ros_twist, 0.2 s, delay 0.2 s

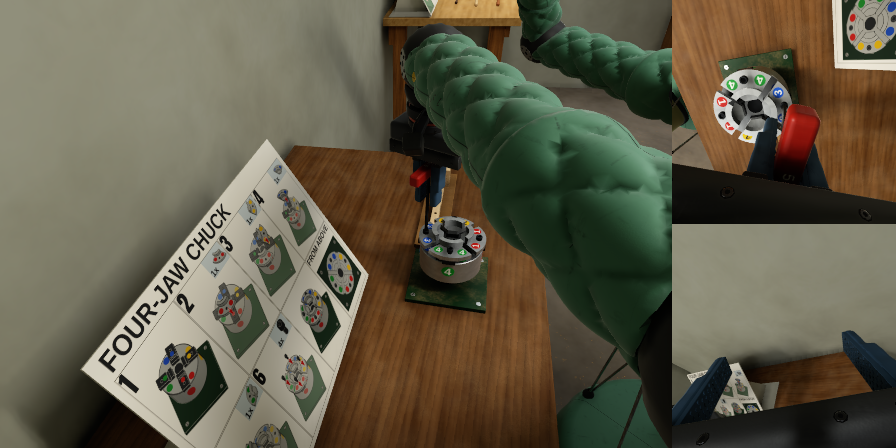R 551 -456 1308, 94 16 -30, 4 -93 -37, 110. L 610 -60 994, 0 0 -100, 79 -61 0, 15. Camera 711 543 1416, 6 -79 -61, -100 -2 -8

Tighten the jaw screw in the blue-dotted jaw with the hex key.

right_twist: {linear: {x: 0.000, y: 0.000, z: 0.000}, angular: {x: 0.00, y: 0.00, z: 0.00}}
right_gripper: {position: 0.110}
left_twist: {linear: {x: 0.002, y: 0.005, z: -0.001}, angular: {x: 0.01, y: 0.01, z: -2.14}}
left_gripper: {position: 0.000}
